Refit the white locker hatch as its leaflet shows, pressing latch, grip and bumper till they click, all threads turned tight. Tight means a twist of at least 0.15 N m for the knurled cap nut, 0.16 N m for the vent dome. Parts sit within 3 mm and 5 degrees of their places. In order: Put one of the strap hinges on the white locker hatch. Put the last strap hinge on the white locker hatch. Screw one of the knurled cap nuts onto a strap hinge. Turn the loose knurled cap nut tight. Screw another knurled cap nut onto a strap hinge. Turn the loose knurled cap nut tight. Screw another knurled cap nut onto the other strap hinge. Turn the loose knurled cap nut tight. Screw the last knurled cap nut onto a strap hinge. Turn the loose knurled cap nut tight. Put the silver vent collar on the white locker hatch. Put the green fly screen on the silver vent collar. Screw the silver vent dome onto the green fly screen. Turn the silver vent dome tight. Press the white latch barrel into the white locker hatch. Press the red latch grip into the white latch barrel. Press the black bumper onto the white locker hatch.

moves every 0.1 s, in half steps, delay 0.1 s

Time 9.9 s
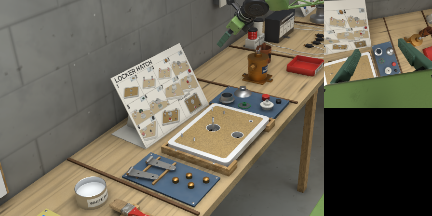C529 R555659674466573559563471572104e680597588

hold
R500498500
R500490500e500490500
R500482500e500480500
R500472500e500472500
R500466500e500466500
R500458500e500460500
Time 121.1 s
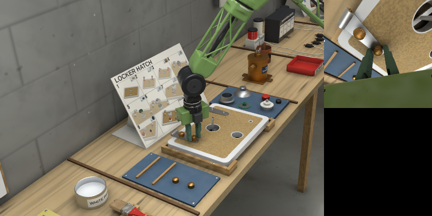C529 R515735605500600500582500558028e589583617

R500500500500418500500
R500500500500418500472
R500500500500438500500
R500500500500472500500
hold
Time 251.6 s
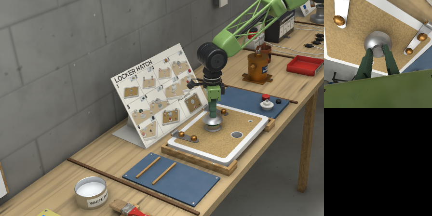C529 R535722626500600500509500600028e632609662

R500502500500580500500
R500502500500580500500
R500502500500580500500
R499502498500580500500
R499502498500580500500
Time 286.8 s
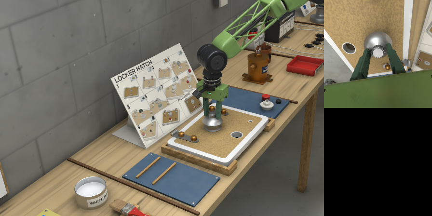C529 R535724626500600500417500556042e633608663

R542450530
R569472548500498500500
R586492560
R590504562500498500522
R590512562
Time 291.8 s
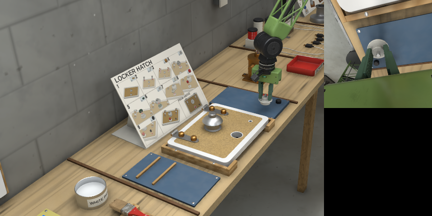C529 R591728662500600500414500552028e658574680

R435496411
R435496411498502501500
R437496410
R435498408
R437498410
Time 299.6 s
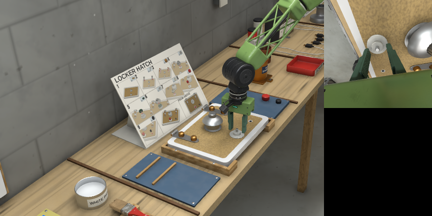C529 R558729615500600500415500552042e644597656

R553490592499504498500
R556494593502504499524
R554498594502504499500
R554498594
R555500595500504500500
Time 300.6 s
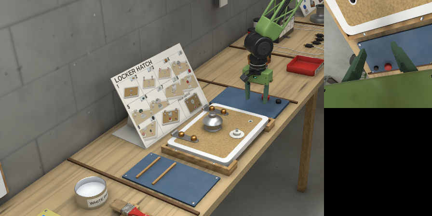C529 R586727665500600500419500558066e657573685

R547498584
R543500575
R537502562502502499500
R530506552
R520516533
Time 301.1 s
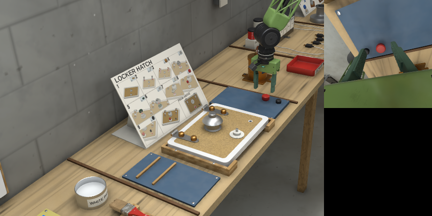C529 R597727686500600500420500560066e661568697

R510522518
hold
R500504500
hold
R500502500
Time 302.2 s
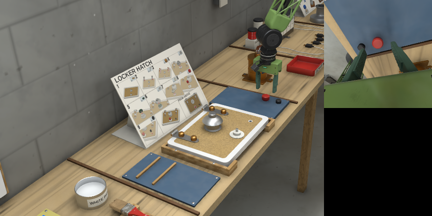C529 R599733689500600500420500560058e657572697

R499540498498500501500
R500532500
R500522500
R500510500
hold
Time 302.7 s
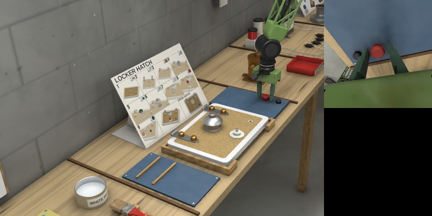C529 R598742689500600500420500560047e652576697

R500500500500500500460
R500500500500500500460
R500500500500500500460
R500500500500500500462
R500500500
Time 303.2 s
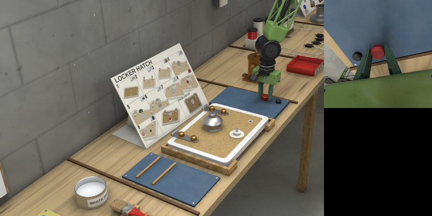C529 R598742689500600500420500560032e651576697

hold
hold
hold
R498480494
R492460484
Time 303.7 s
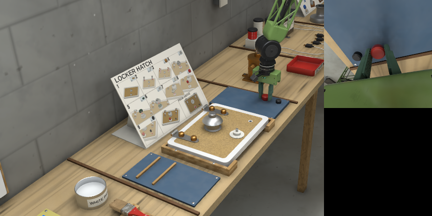C529 R598741689500600500420500560032e653575697

R476454458
R459464433
R449474414
R446480406
R444484403
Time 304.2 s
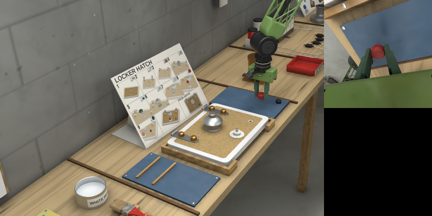C529 R588731670500600500420500560032e655575686

R444486403
R443486401
R443486401
R444484403500498500500
R444484403
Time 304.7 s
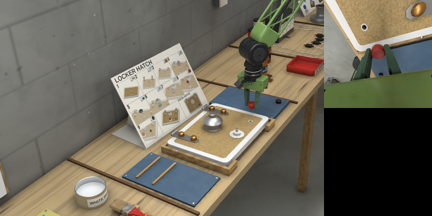C529 R573727643501600500420500560032e651583671

R444484403
R446486406
R450488416
R456490424
R463494435
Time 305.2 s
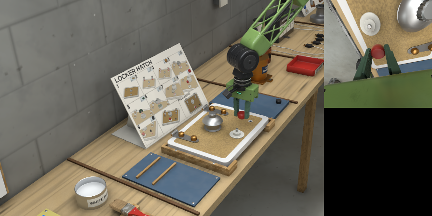C529 R560723619501600500420500559032e646594658

R470502448
R481512469
R491518487
R498512497
hold
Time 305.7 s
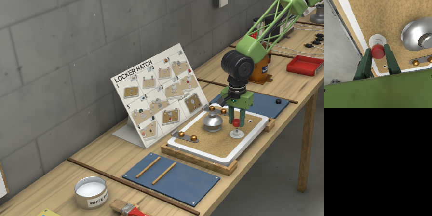C529 R556726611500600500420500559032e643600653

hold
hold
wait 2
R502504499
R502508499
R502510499
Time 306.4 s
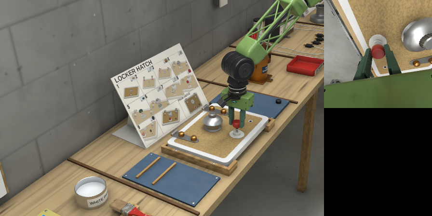C529 R556727611500600500420500559032e643600653

R500508500
R500508500
R500510500
R500510500
R500508500
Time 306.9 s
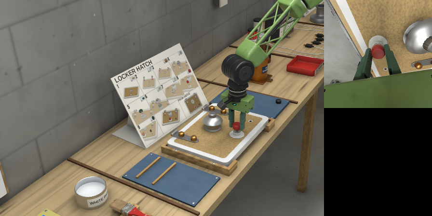C529 R556729611500600500420500559032e642601652

R500508500
R500508500
hold
hold
R500500500
hold
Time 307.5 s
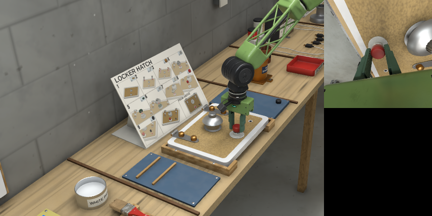C529 R556731611500600500420500559032e642602652

hold
R500506500
R500512500
R500520500501500502500
R500526500
R500530500
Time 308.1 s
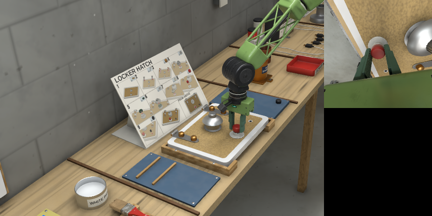C529 R556731611499600500420499559032e642602652

R501534502
hold
hold
R502526499
R502518499
R501506502
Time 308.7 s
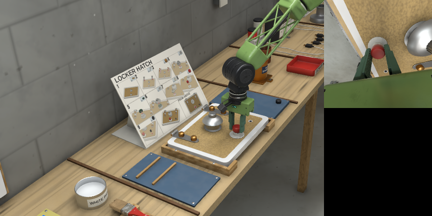C529 R556731611499600500420499559032e642602652

R501498502
R501496502
hold
hold
R500500500500500500500
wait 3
R500500500500500500514
hold
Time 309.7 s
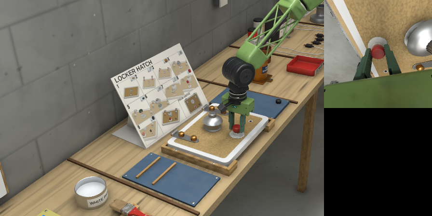C529 R556731611499600500420499559032e642602652

hold
hold
hold
hold
R505470504
R512444514
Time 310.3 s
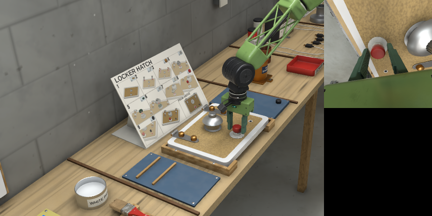C529 R556730611499600500420500559046e643600653

R535444541500498500500
R555472567
R565490582
R570500585500498500510
R570508585
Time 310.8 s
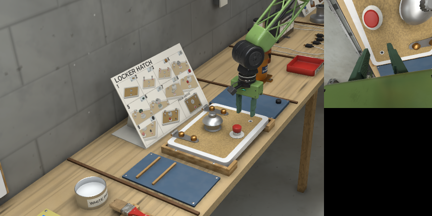C529 R570722629499600500419499558048e652584664

R570508585501498497500
R570508585501498497500
R570508585
R570508585500498500500
R570508585
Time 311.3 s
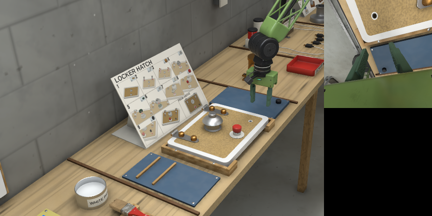C529 R588724652499600499418500557056e660573677

R570508585502498499500
R569508584502498499500
R562508577
R557506570
R547508558
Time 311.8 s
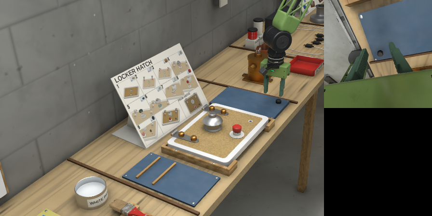C529 R605726674499600500417499556056e666565689

R539512546502498499500
R525520529
R512522514
R503516505
hold
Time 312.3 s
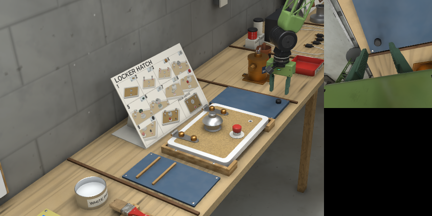C529 R611731681500600500417500555056e665565692

hold
hold
hold
R499524498497500499480
R501546497
R499552498
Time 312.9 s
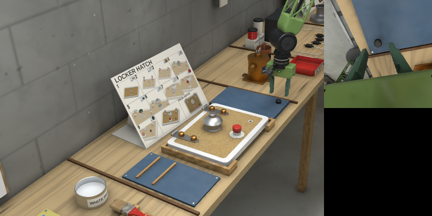C529 R611736681500600499417500555045e661569692

R502542499
R500532500
R500524500
hold
hold
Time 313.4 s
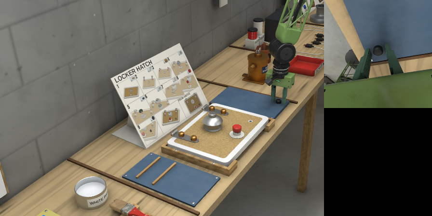C529 R611743681500600499417500555036e656574690

hold
R500500500500500500464
hold
hold
hold
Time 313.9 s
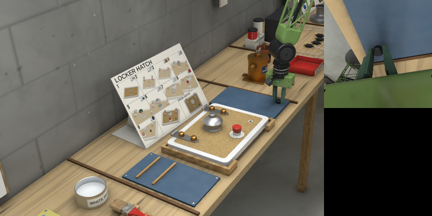C529 R611743681500600499417500555023e656574690

hold
hold
hold
hold
R500478500
R495454496
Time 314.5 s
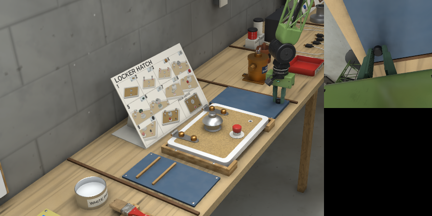C529 R611742681500600499417500555022e657572691

R481438479
R464440457
R445458433
R432478421500498500500
R423494415
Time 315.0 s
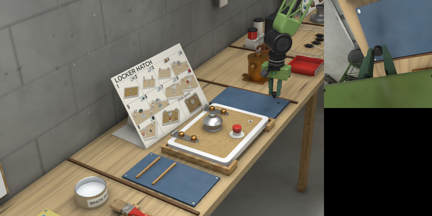C529 R600729668500600500416501555022e662569685

R426494415
R427496414
R428498416500498500500
R433498422
R441498431499498503500
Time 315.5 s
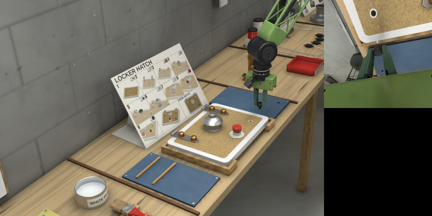C529 R581728645501600500416501554022e654579672

R453502445
R462508455
R476516472
R488520489
R496512498
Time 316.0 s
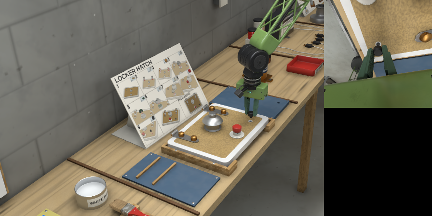C529 R573731635500600500415500553022e650586665

hold
hold
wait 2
R500502500
R500506500
R500510500501500497500
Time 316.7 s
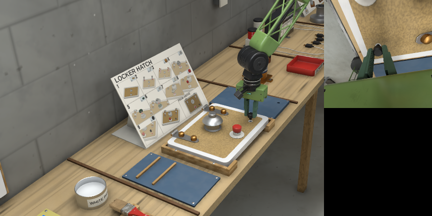C529 R573732634500600500415500553022e649587665

R500512500
R500512500500500500500
R500512500
R500512500
R500512500
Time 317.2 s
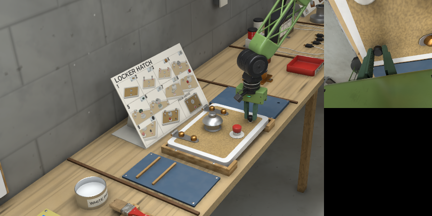C529 R573735634500600500415500553022e647589665

R500506500
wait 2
R500500500
hold
R500504500
R500510500
R500518500
R500524500
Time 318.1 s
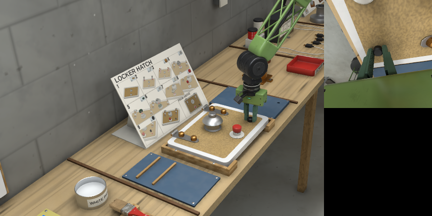C529 R573736634500600500415500553022e647589664

R500530500
R500532500
R500534500
hold
hold
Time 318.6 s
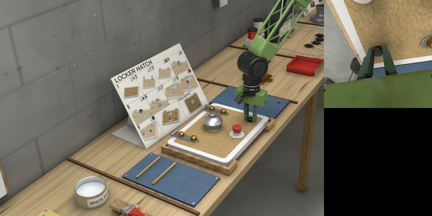C529 R573737635500600500415500553023e646590664

R500530500
hold
R500526500
R500520500
R500510500
R500500500
R500496500
hold
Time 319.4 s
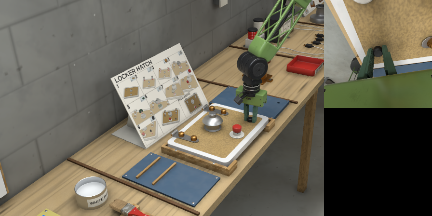C529 R573737635500600500415500553022e647590664

hold
R500500500500500500500
hold
hold
hold
R500500500500500500514
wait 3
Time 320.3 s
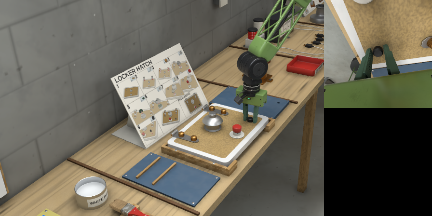C529 R573736634500600500415500553036e647589664

hold
hold
R500476500500502500500
R499450498496506501500
R499444496487518509500
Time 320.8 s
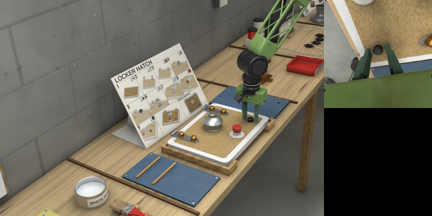C529 R573731634500600498416501555036e649586666

R497458495478530517500
R499464496473538521500
R499464496474542522500
R499466498477544523500
R500468500478544525534
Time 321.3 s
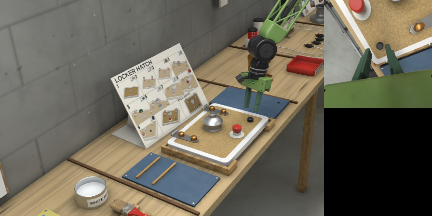C529 R572721633477595481440502580036e659575673

R502468503482540527500
R502468503487534528500
R502468506497522531500
R504468509504514534500
R506466508500520532500
